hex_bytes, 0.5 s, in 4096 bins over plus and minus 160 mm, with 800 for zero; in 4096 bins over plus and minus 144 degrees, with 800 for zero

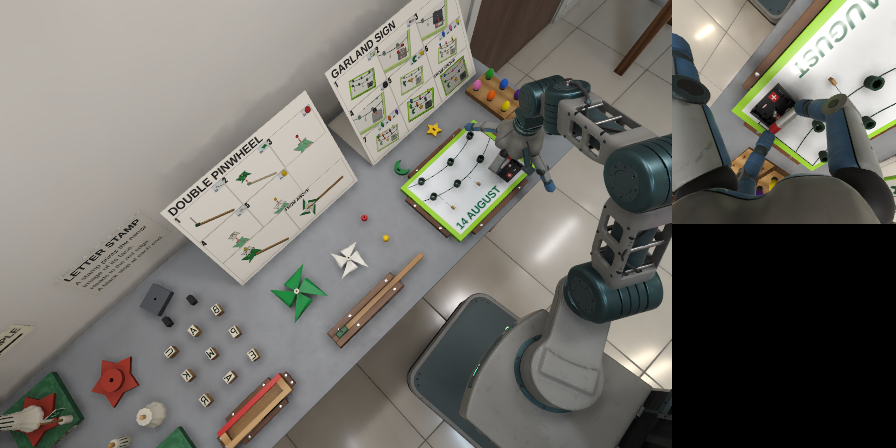R 330 985 499, 0 100 0, -69 0 72, 160, tips 0 -126 136, 32 0 158, 0 126 136, -32 0 159. Base. Camera 1040, -10 94 32, 99 11 0

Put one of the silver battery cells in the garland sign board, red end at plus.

8018018768008008000008008008008008008008008008007E3800813800800800
